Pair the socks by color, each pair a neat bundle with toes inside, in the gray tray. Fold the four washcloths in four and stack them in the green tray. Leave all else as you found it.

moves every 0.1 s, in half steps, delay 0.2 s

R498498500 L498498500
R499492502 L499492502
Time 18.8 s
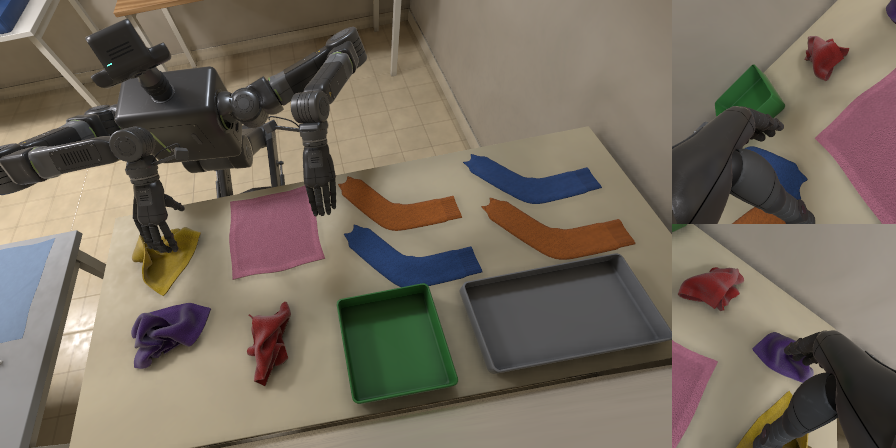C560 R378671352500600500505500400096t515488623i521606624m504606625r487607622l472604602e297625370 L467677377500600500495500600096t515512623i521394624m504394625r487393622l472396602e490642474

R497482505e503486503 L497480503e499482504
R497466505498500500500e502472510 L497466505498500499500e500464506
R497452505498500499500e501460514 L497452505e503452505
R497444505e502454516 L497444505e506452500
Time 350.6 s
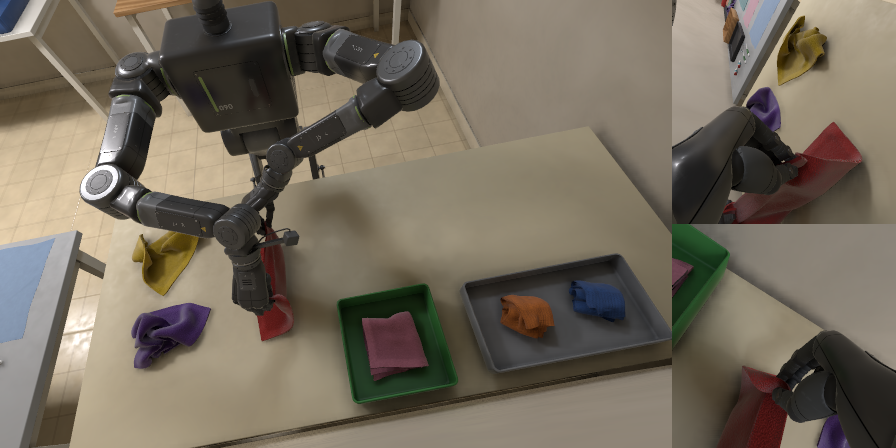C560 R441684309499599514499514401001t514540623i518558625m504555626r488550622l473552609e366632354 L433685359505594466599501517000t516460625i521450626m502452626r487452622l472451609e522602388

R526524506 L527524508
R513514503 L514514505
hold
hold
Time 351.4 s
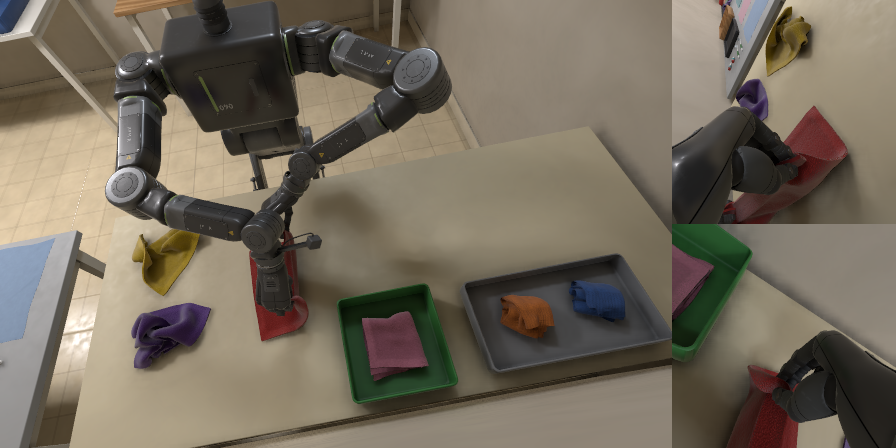C560 R449692311500599513499513401001t514540623i518558625m504555626r488550622l473552609e374636355 L441693360505594466599501517000t516460625i521450626m502452626r487452622l472451609e529608393

hold
hold
R492500500502498500500 L490498500501500496500
R485502498504498499500 L481500499502498493500
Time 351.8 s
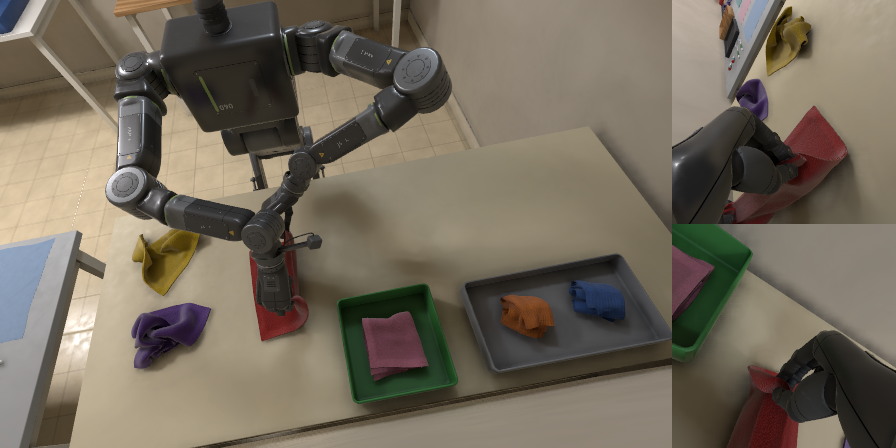C560 R449692311500599513499513401001t514540623i518558625m504555626r488550622l473552609e374636355 L441693360505594466599501517000t516460625i521450626m502452626r487452622l472451609e529608393

R478504495508496498500 L472502495503498489500
R476506496510494500500 L468504494505498486500
R474508494510494500500 L466506494505498486500
R474508494510494500500 L466508494505498486500
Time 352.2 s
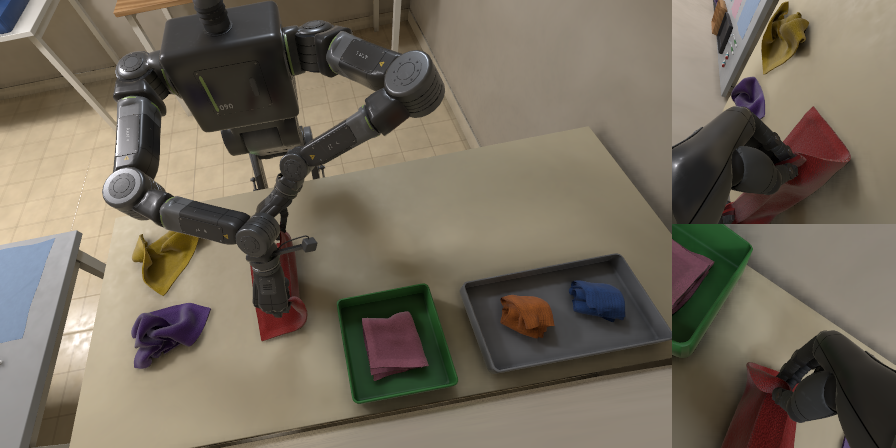C560 R447693310500599516500516401001t514540623i518558625m504555626r488550622l473552609e372636355 L439693359509594468598496517000t516460625i521450626m502452626r487452622l472451609e524607389

R474510494510494500500 L466512494505498486500
R472514495513494501500 L463514493504496484500e429484464
R469520493513494501500 L463518493506496484500
R469524493513494501500 L461522493506498484500
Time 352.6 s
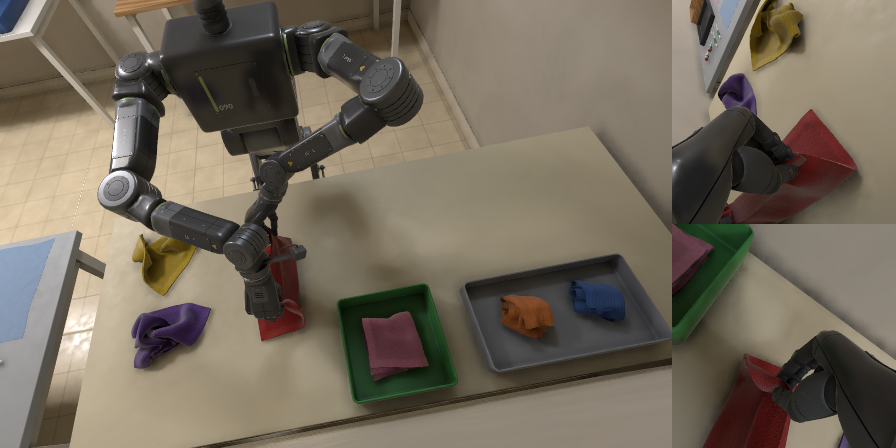C560 R442695309499597524505524403001t514540623i518558625m504555626r488550622l473552609e369637355 L432696358520594472597485518000t516460625i521450626m502452626r487453622l472451609e513604381

R469526493513494501500 L463526493506498484500e437514472
R472526495511492501500 L465528492504496484500e444532475
R476526494511494501500 L468526494504496484500e457546478
R476526496511494501500 L470524495505498486500e463550482
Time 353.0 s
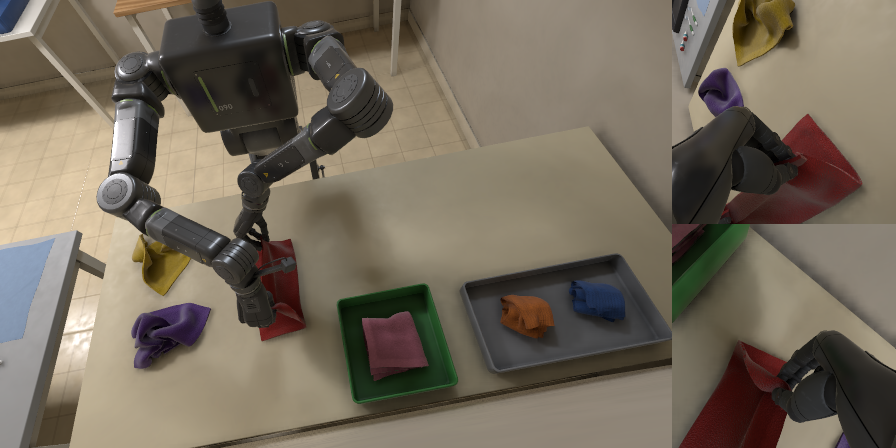C560 R436701307497594533509533406001t514540623i518558625m504555626r488550622l473552609e367640355 L425701356531592477594473519000t516460625i521449626m502452625r487453622l472451609e498604375

R478526495511494501500 L472524495505498486500e468550485
R478528495509494502500 L474528496505498486500e468554487
R483526496509494502500i502482493 L475528498505496486500e467556490
R483524496511494501500 L479526497505496486500e471552493
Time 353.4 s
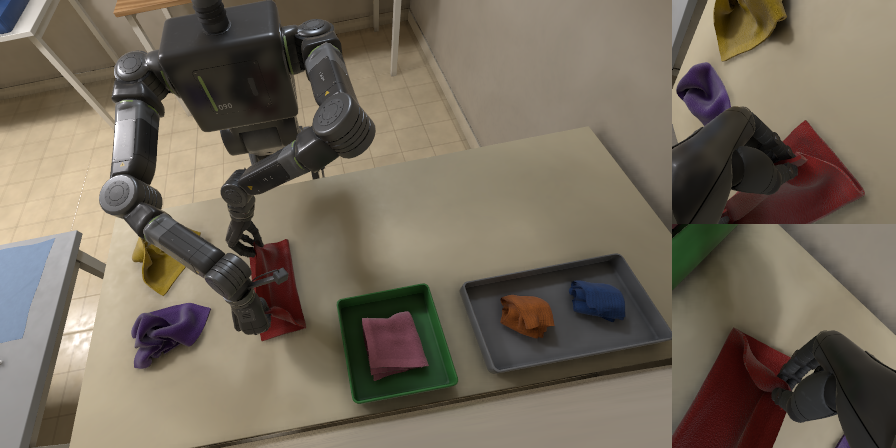C560 R431706306494591540513540409001t515540623i518558625m504555625r488550622l473552609e366642356 L419706354541589481591463520000t516460625i521449626m502452625r487453622l472451609e490613371

R487520497508496500500 L483520496503498489500
R489524499506496500500m501490495 L487522499504498491500
R494518500506496500500r500499500 L489518499502498493500
R494516500 L492518500502498493500
